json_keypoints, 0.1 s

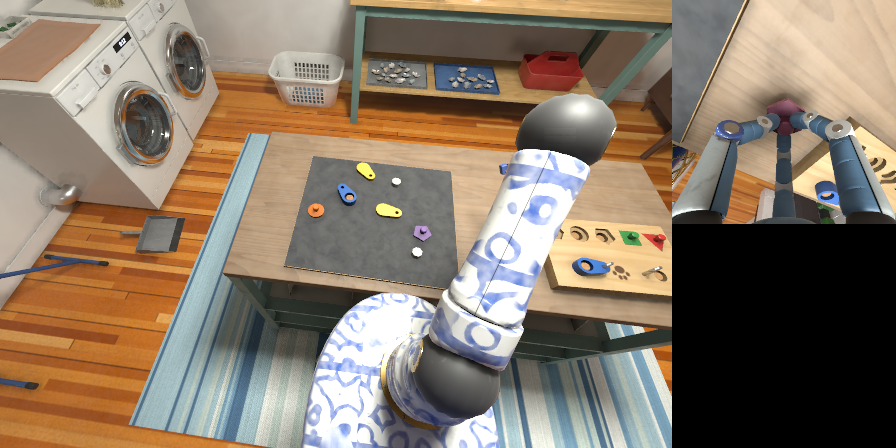R 506 -274 88, 1 0 -100, 10 -99 0, 15, tips 0 -14 146, 14 8 146, -14 8 146. Base. Camera 8 158 777, 52 6 -85, 12 -99 0
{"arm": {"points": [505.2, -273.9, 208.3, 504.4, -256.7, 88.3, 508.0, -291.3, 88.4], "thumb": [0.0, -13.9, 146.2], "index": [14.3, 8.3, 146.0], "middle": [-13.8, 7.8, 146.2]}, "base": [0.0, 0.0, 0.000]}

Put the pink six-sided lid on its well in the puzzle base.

{"arm": {"points": [505.1, -273.5, 208.5, 505.1, -263.6, 88.5, 507.2, -283.7, 88.5], "thumb": [0.0, -7.2, 143.2], "index": [5.1, 2.8, 141.1], "middle": [-4.0, 2.9, 141.3]}, "base": [0.0, -47.7, 0.000]}
